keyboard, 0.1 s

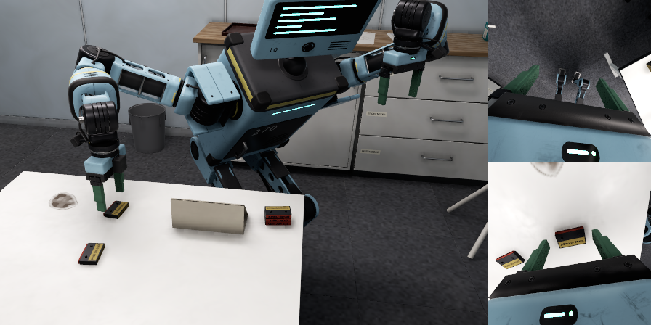R -316 611 974, 0 100 0, 24 0 97, 82. L 414 409 1173, 0 100 0, -84 0 -54, 110. Camera 652, 1 46 89, 100 -2 0

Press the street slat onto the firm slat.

R> d1 f4 s1
